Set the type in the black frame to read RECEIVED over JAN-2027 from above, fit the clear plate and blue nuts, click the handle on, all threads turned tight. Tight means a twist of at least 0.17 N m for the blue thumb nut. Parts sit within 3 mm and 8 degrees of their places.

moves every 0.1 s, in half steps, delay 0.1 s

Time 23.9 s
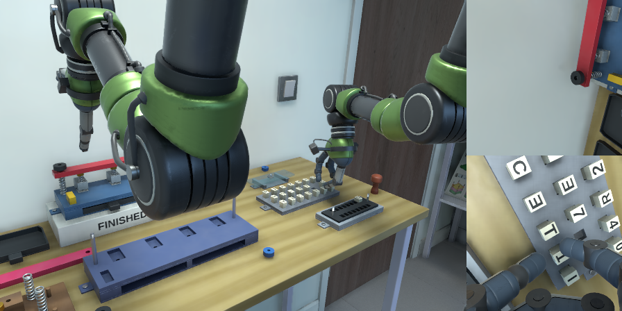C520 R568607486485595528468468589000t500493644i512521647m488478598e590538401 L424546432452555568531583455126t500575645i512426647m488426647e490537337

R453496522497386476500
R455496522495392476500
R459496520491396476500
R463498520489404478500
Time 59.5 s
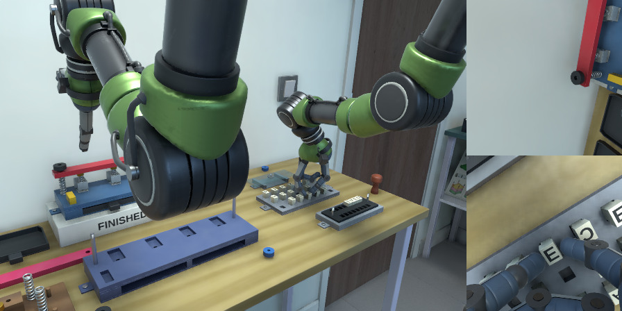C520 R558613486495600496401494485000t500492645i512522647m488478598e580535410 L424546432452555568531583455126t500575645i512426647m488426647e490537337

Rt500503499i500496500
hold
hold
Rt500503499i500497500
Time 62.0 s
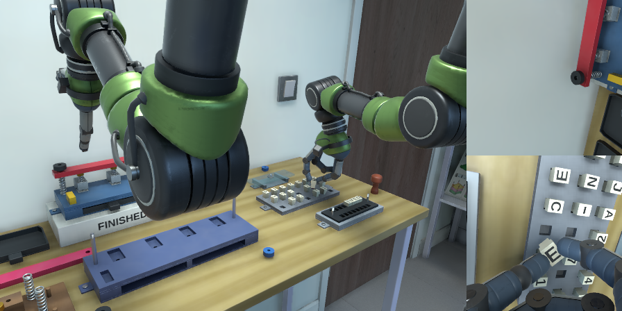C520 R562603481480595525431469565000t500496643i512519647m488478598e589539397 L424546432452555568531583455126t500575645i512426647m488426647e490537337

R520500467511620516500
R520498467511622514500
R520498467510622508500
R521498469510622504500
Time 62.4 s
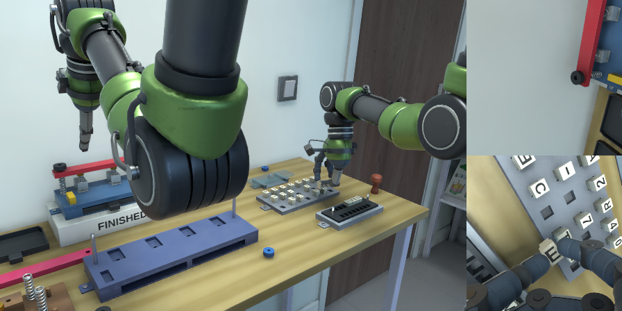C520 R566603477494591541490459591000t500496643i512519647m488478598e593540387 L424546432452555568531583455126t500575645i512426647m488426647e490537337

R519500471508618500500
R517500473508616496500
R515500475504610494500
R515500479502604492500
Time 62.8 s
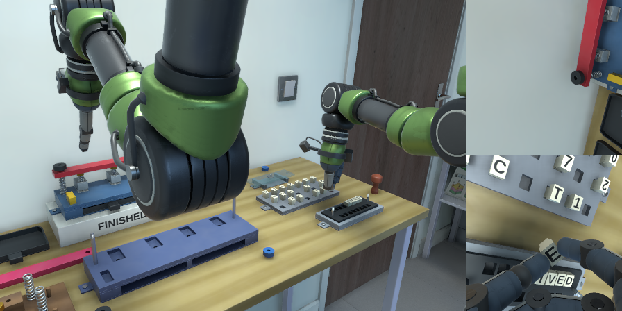C520 R569603472522589540548454575000t500496643i512519647m488478598e594540381 L424546432452555568531583455126t500575645i512426647m488426647e490537337

R513500481500594490500
R513500483499586488500
R509506486497576488500
R508510492498564490500
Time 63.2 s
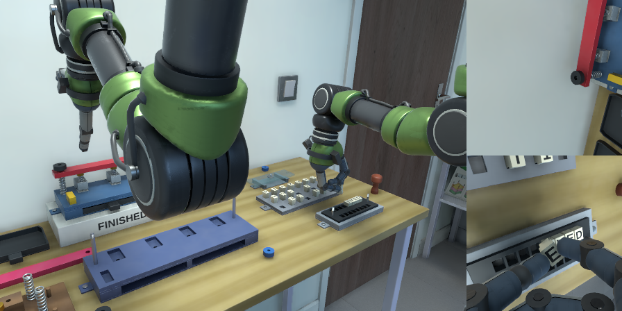C520 R572603469545587521578450538000t500496643i512519647m488478598e594540383 L424546432452555568531583455126t500575645i512426647m488426647e490537338

R506520494498548492500
R504524496498532494500
R502520496
hold
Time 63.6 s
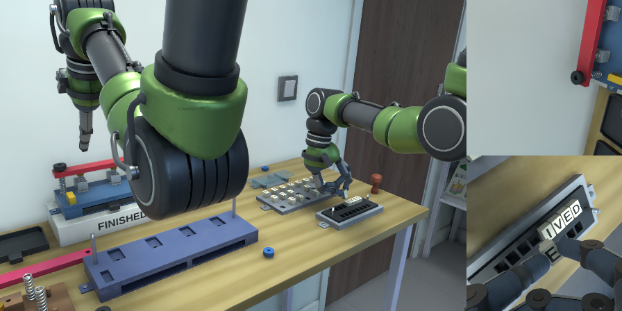C520 R573606467554584504583446513000t500496643i512519647m488478598e592540388 L424546432452555568531583455126t500575645i512426647m488426647e490537337

R502502498500502500500
hold
hold
hold
R500508500502500494500
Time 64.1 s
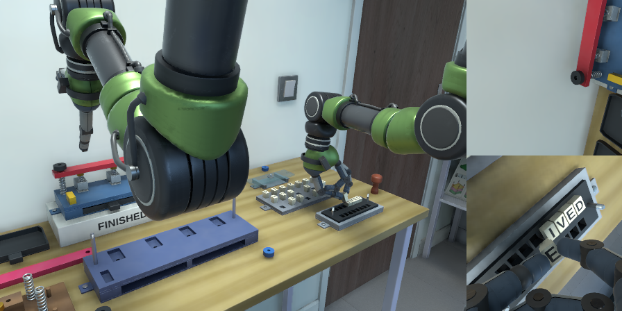C520 R573607467554584502583446511000t500496643i512519647m488478598e591540389 L424546432452555568531583455126t500575645i512426647m488426647e490537337

R498516500506500490500
R498520500
R500516498
R500510498
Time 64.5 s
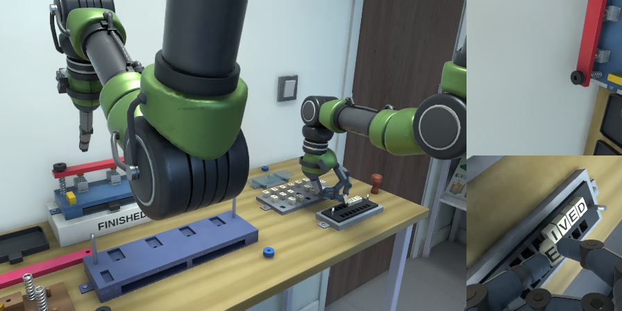C520 R573609467558582504581442510000t500496643i512519647m488478598e591540389 L424546432452555568531583455126t500575645i512426647m488426647e490537337

R500506498
R498504498
hold
R500500498502500510500
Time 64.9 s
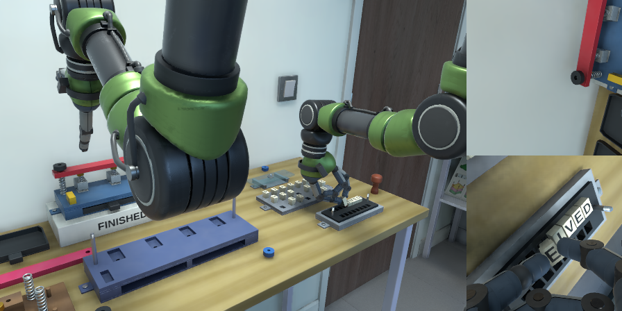C520 R573611467558581504581442509000t500496643i512519647m488478598e591540389 L424546432452555568531583455126t500575645i512426647m488426647e490537337

R502498498503500522500
R508498498506500536500
R514500495508500544500
R518502495510500548500
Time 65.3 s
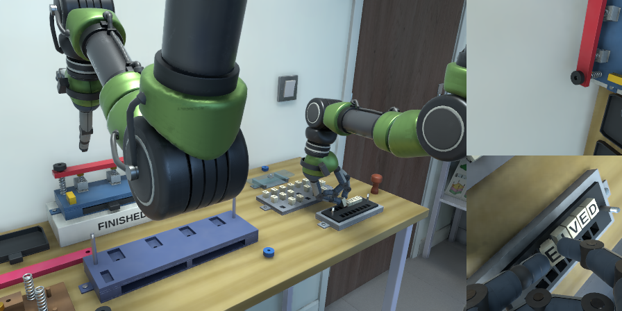C520 R573611468550586505586450509000t500496643i512519647m488478598e592540387 L424547432452555568531583455126t500575645i512426647m488426647e490537337

R518502495510500548500
R514500497508500534500
hold
hold
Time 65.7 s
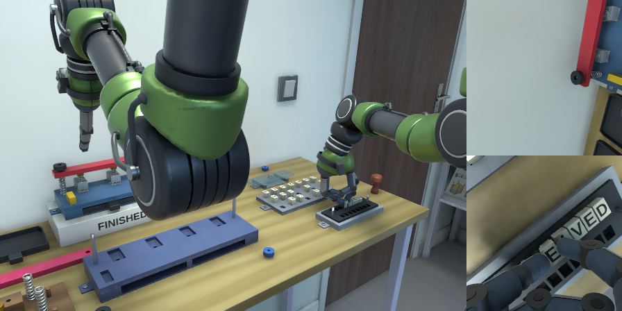C520 R575612467526596510596473507000t500496643i512519647m488478598e595540379 L424546432452555568531584455126t500575645i512426647m488426647e490537337

R500500498500500502500
Rt500499500i500499499
Rt500499501i500498499
Rt500499501i500496498
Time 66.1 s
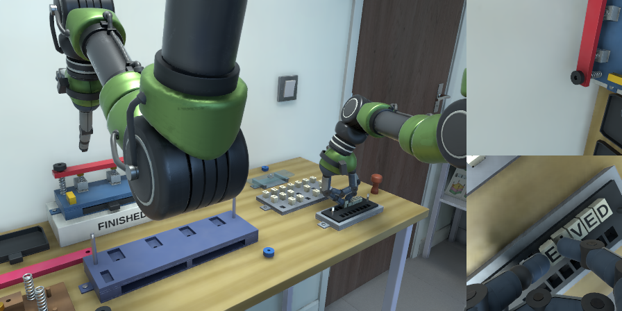C520 R575612467524597511597476506000t500496643i512519647m488478598e595540378 L424547432452555568531583455126t500575645i512426647m488426647e490537338

Rt500500501i500495497
Rt500502500i500494497
R502500498t500504499i500494498
hold
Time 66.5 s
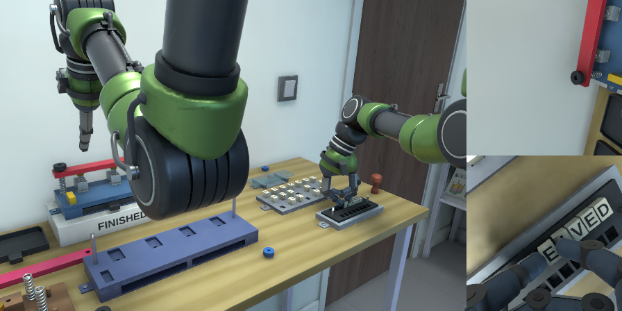C520 R575612467524597510597476507000t500493645i512518646m488478598e595540378 L424546432452555568531583455126t500575645i512426647m488426647e490537338

R502500498t500501499i500503502
hold
Ri500508504
Ri500510504
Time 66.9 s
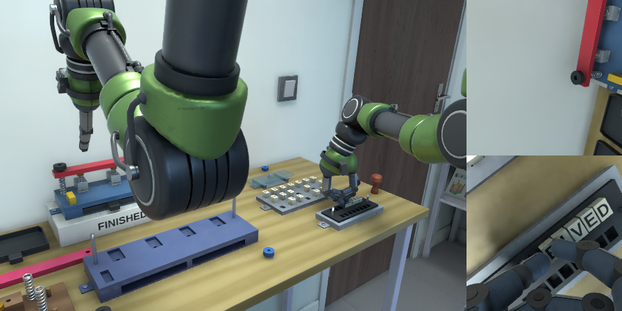C520 R575612467524597510597476506000t500496644i512515645m488479598e595540378 L424546432452555568531583455126t500575645i512426647m488426647e490537338

Ri500511504
Rt500497501i500512502
Ri500510500
Ri500504497
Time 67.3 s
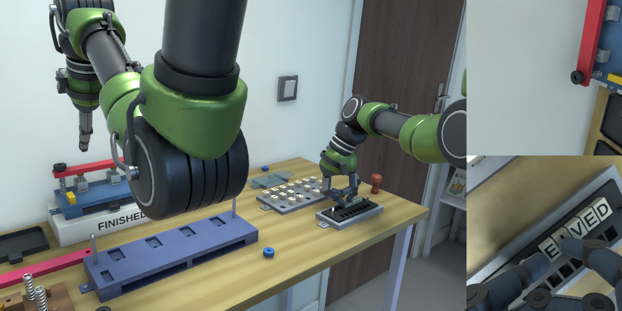C520 R575612467524597511597476506000t500495644i512524649m488479598e595540378 L424547432452555568531583455126t500575645i512426647m488426647e490537337

Ri500498497
Ri500493497
Ri500494500
hold
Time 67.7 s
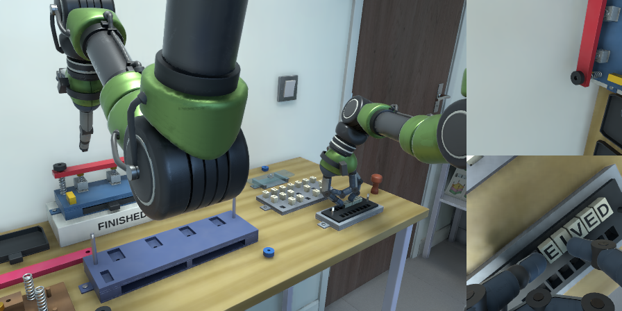C520 R575612467524597510597476506000t500493644i512526646m488478598e595540378 L424546432452555568531583455126t500575645i512426647m488426647e490537338

hold
hold
Ri500499500
Ri500498500
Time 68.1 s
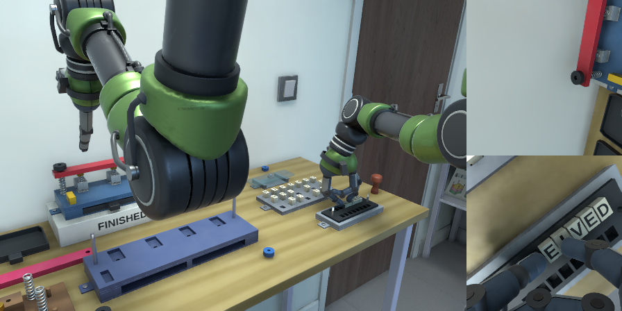C520 R575612467524597510597476506000t500493644i512522646m488478598e595540378 L424546432452555568531583455126t500575645i512426647m488426647e490537338

Ri500497500
Ri500497501
hold
hold
R494488500498498502500i500498500
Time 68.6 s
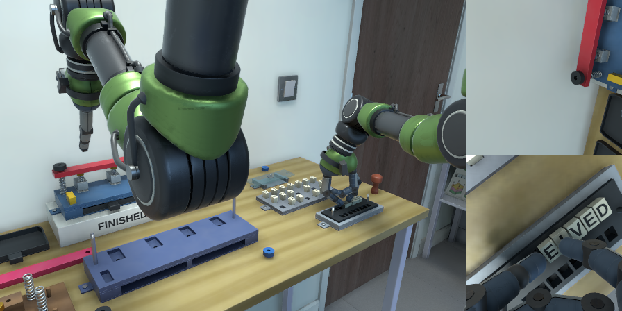C520 R575612467524597511597476506000t500493644i512521647m488478598e595540378 L424546432452555568531583455126t500575645i512426647m488426647e490537338

R484474505498498504500i500499499
R457468518496496510500i500501498
R423474532495494516500i500502499
R396488545491492520500
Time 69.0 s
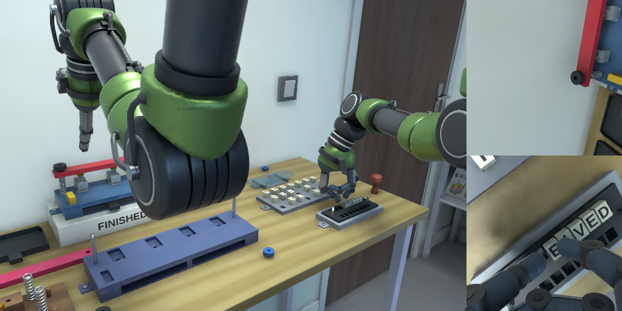C520 R573609468522597510597478508000t500493644i512519647m488478598e595540380 L424546432452555568531583455126t500575645i512426647m488426647e490537338

R382500552491490522500
R396510545491492518500
R423518532493494516500
R457518516496496510500
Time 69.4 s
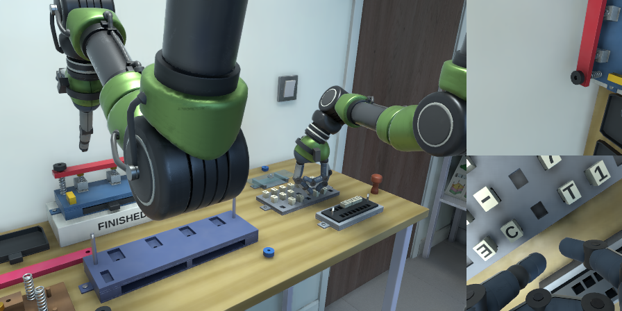C520 R555608476510599506598489513000t500493644i512521646m488478598e591539393 L424547432452555568531583455126t500575645i512426647m488426647e490537338

hold
hold
hold
R500498498
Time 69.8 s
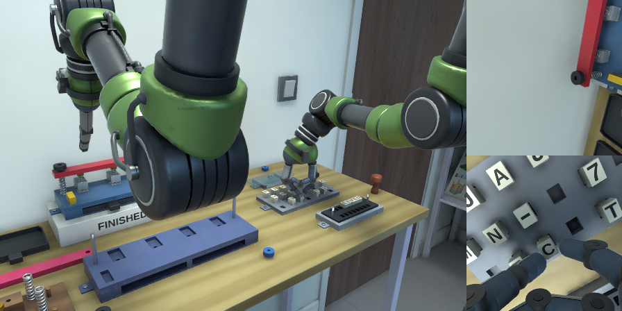C520 R549611478506600504599493515000t500493644i512521646m488478598e589539397 L424546432452555568531583455126t500575645i512426647m488426647e490537337

hold
hold
hold
R500498500
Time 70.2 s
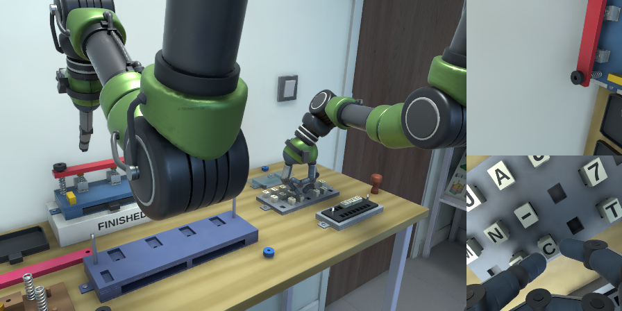C520 R549611478506600504599493515000t500493644i512521646m488478598e589539397 L424547432452555568531583455126t500575645i512426647m488426647e490537337

hold
hold
R500498498
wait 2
R502504500498500502500
R502508500496498506500
R504510500
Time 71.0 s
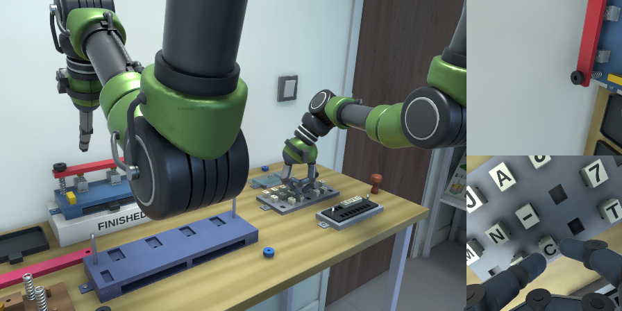C520 R549611478506600504599494515000t500493644i512521646m488478598e589539397 L424546432452555568531583455126t500575645i512426647m488426647e490537337

R502510500
R502510498
R500508498
hold
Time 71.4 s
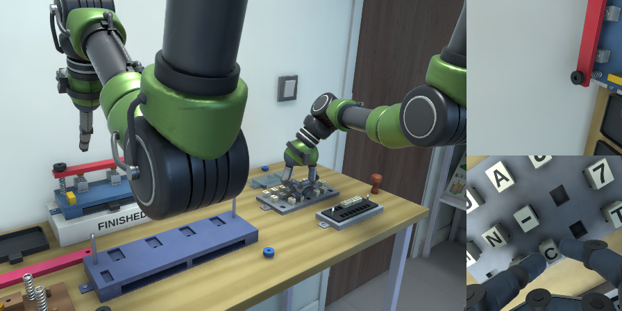C520 R549613478503600502599496516000t500493644i512521646m488478598e589539399 L424546432452555568531583455126t500575645i512426647m488426647e490537337

R500502498
hold
hold
hold
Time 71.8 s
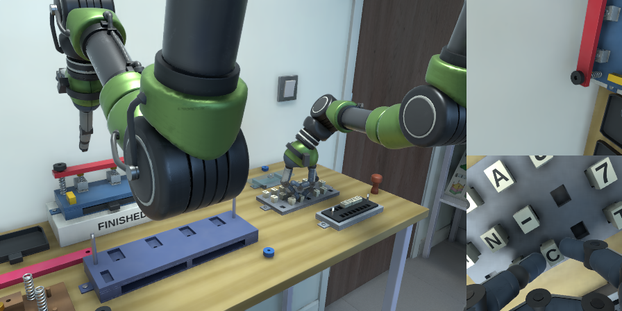C520 R549613478503600503599496516000t500493644i512521646m488478598e589538399 L424546432452555568531583455126t500575645i512426647m488426647e490537337

Rt500501500i500495501
hold
Ri500496500
Ri500495499
